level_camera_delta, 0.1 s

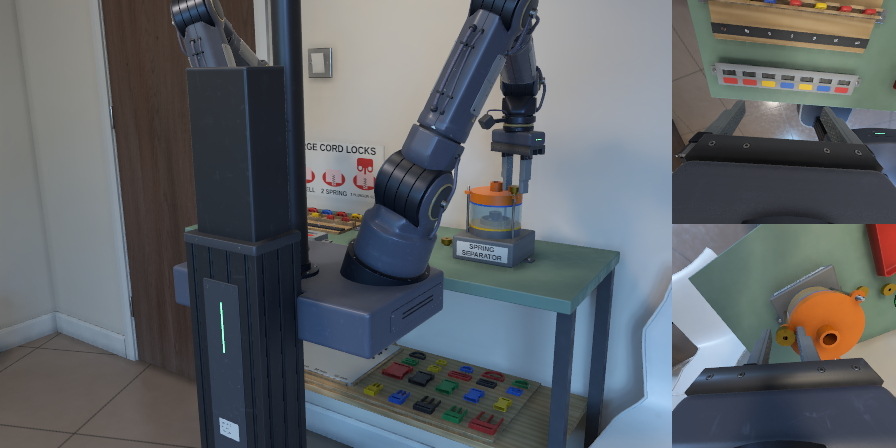R 384 267 1373, 0 100 0, -53 0 85, 36. L -210 245 1686, 0 100 0, 81 0 -58, 110. Base. Camera 442, 0 24 97, 100 2 0

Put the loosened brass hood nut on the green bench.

R501499501500556500500 L500500500500500500500 B500500500
